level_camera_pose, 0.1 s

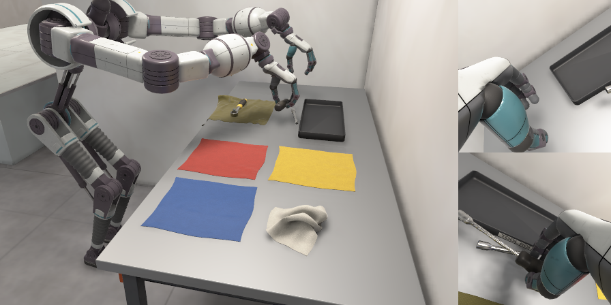R 220 494 1473, -1 100 0, 92 1 -38, 23, tips 21 40 152, 30 83 154, 6 84 154. L 329 431 1751, 0 100 -1, -96 1 28, 50, tips 21 -23 153, 30 -93 154, 6 -93 155. Base. Camera 1435, 0 44 90, 100 0 0
R555624618499600500592501462023t500500500i500500500m500500500 L582608688500600499404501528050t500500500i500500500m500500500 B500500500

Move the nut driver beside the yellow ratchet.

R554624619499600500593501463009t504528490i500479493m500490497 Lt500501500
